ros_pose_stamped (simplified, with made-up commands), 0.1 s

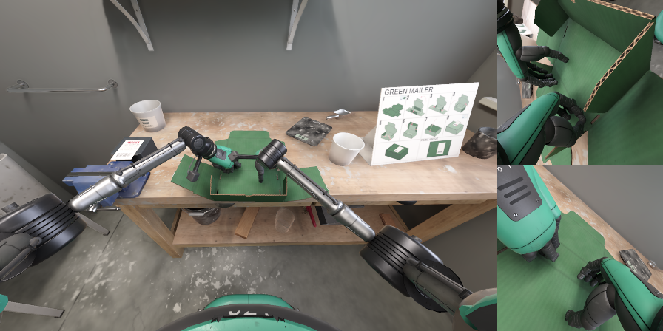R 532 -47 25, 3 0 -100, 100 -1 3, 61, tips 15 10 124, 21 84 126, 2 89 125, -12 85 122, -28 86 110. L 554 105 21, 42 25 -87, -5 97 25, 10, tips 14 -53 118, 22 -60 121, 1 -96 122, -12 -87 122, -27 -70 109. Base. Head 0 43. Camera 102 0 503, 70 0 -71, 0 -100 0
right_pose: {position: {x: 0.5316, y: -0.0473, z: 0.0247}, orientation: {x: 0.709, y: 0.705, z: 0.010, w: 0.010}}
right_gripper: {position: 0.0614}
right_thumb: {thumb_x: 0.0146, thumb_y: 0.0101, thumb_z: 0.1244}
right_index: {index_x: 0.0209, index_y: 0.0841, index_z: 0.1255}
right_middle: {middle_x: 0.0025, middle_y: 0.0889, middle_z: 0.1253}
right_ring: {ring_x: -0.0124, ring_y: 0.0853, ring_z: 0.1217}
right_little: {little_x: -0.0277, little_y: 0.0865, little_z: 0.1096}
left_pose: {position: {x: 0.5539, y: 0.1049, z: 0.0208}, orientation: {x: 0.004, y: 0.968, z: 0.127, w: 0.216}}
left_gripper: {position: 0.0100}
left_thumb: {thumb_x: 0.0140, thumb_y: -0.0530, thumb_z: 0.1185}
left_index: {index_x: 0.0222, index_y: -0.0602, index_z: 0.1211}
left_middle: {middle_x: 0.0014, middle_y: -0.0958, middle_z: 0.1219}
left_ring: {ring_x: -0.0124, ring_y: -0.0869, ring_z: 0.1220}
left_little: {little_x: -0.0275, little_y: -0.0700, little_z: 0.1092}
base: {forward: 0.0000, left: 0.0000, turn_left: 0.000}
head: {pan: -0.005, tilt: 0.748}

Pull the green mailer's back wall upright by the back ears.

right_pose: {position: {x: 0.5280, y: -0.0483, z: 0.0317}, orientation: {x: 0.709, y: 0.705, z: 0.010, w: 0.010}}
right_gripper: {position: 0.0592}
right_thumb: {thumb_x: 0.0148, thumb_y: 0.0112, thumb_z: 0.1244}
right_index: {index_x: 0.0210, index_y: 0.0839, index_z: 0.1256}
right_middle: {middle_x: 0.0035, middle_y: 0.0861, middle_z: 0.1253}
right_ring: {ring_x: -0.0124, ring_y: 0.0849, ring_z: 0.1217}
right_little: {little_x: -0.0278, little_y: 0.0865, little_z: 0.1096}
left_pose: {position: {x: 0.5574, y: 0.1088, z: 0.0076}, orientation: {x: 0.002, y: 0.966, z: 0.152, w: 0.208}}
left_gripper: {position: 0.0000}
left_thumb: {thumb_x: 0.0160, thumb_y: -0.0570, thumb_z: 0.1163}
left_index: {index_x: 0.0216, index_y: -0.0547, index_z: 0.1192}
left_middle: {middle_x: 0.0037, middle_y: -0.0962, middle_z: 0.1234}
left_ring: {ring_x: -0.0124, ring_y: -0.0869, ring_z: 0.1221}
left_little: {little_x: -0.0275, little_y: -0.0699, little_z: 0.1092}
base: {forward: 0.0001, left: 0.0000, turn_left: 0.000}
